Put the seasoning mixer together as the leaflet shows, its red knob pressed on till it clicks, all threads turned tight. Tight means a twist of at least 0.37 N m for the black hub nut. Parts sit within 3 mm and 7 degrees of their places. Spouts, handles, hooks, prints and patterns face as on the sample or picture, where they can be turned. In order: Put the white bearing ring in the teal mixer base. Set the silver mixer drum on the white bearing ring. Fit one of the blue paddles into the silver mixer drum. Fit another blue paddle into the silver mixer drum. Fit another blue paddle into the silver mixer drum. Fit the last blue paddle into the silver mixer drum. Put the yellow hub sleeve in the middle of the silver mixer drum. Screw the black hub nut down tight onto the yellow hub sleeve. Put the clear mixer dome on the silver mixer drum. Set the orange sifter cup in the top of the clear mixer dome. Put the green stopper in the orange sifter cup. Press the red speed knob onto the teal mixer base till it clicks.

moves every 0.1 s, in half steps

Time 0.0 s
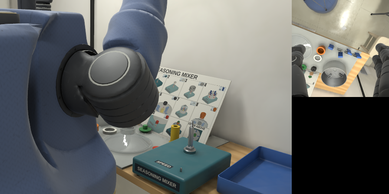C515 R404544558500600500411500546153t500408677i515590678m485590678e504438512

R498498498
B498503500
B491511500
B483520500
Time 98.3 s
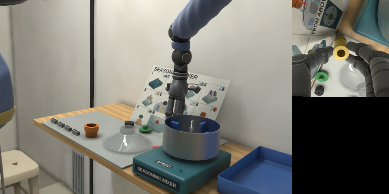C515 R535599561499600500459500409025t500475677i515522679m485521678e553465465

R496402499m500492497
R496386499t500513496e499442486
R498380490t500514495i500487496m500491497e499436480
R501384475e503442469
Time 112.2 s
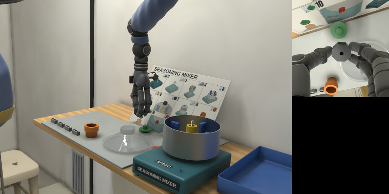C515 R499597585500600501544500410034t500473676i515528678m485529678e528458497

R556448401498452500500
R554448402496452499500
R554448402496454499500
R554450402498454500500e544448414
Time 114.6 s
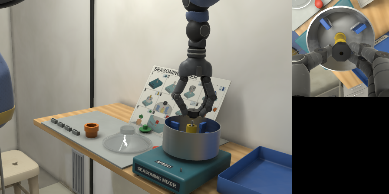C515 R542573511502600499599498512034t500472677i515528678m485529678e565443417

hold
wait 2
R498498498
R498502498
R498506498
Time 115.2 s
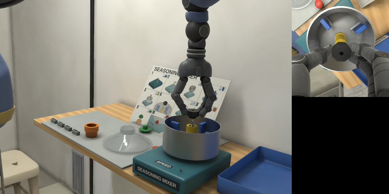C515 R542574511502600499599498512034t500472677i515528678m485529678e565443417

R498508498e505518497
R498508498e507528496
R498506498e507530496
R498506498e505522497
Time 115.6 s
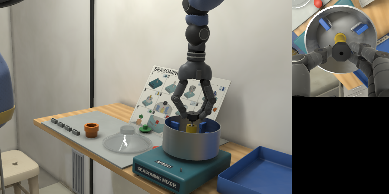C515 R542576511502600499599498512034t500472677i515528678m485529678e566447417

R496506499e504516499
R496508499
R498508498
R498506498
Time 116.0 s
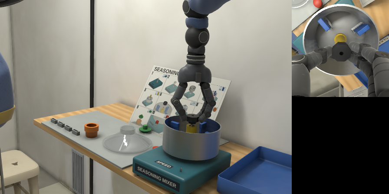C515 R542578511502600499599498512034t500472677i515528678m485529678e566449417

R498506498
R498504498
Rt500512497
Rt500514496i500489497m500490497
Rt500515495i500488497m500489497
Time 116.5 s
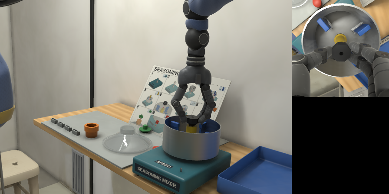C515 R542579511502600499599498512034t500472677i515527678m485529678e566450417

Rt500516495
R498500498500514500500t500515495
R498500500500540500500t500514496m500490497
R498500500500566500500
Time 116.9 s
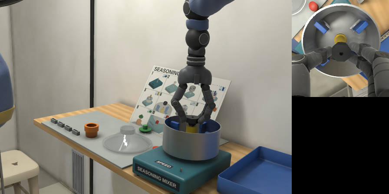C515 R542579511501600499600499492034t500472677i515527678m485529678e566451417

R498500500500584498500t500513496i500489497e502512502
R498500500500594498500
R498500500500598500500i500490497e503518497
R498500500500598500500
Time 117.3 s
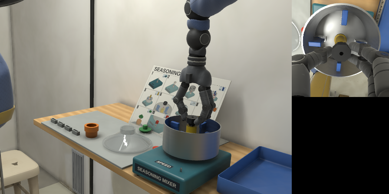C515 R542580512500600498571499430034t500472677i515528678m485529678e567453417

R498500500500598498500e503516497
R498500500500600498500
R498500500500600500500e503516495
R500500498500598500500
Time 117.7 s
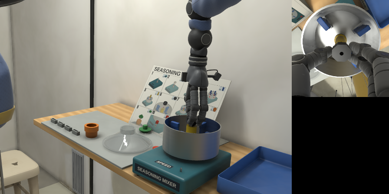C515 R543580512499600498505498400034t500473676i515528678m485529678e568456416

R498500498500598500500
R498500498500600500500e504514489
R498500498500598500500
R498500498500598500500
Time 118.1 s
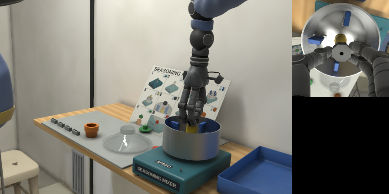C515 R543580512498600500437498423034t500473676i515528678m485529678e568459413

R498500498500598500500e504520489
R496500499500598500500
R496500499500596500500e502514491
R496500499500594500500
